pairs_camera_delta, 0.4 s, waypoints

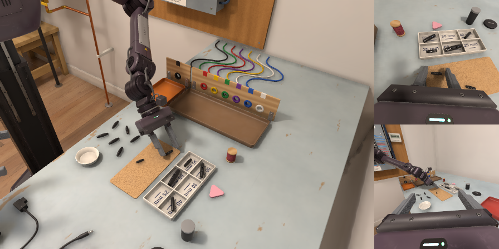R -425 64 634, 92 -18 35, 38 63 -68, 110. L -58 75 870, 44 89 11, -76 43 -49, 44. Camera 1455, 3 -73 -68

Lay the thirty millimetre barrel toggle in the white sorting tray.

R: position x=+0 y=+0 z=-1 rotation rx=-0.1 ry=+0.0 rz=+0.0 | L: position x=+1 y=+5 z=+4 rotation rx=-0.2 ry=+0.3 rz=-0.3 grip=-40
